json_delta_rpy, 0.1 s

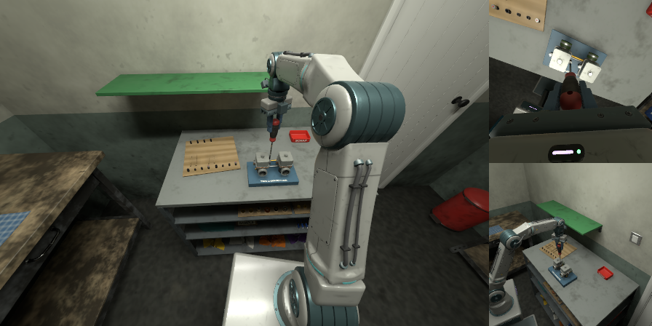R 579 117 295, -4 -3 -100, 62 -78 0, 31. Camera 4 160 672, 69 9 -72, 13 -99 0

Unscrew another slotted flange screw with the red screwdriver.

{"arm": {"position": {"x": 0.7, "y": 0.0, "z": -1.7}, "rotation": {"roll": 0.0, "pitch": 0.1, "yaw": -1.3}, "grip": 0.21}}
